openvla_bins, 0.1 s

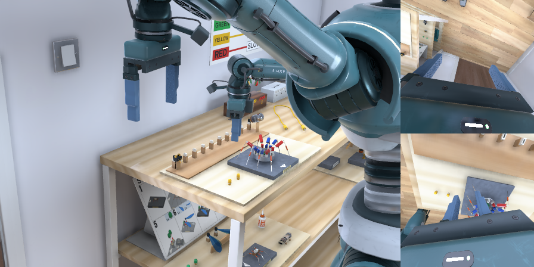R 108 3 1427, -2 93 37, 22 -35 91, 36. L -85 -52 861, -4 93 37, -48 31 -82, 110. Base. Camera 647, 3 -93 -37

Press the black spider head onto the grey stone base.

107 130 123 128 140 134 83 128 128 128 128 128 128 255 128 128 128
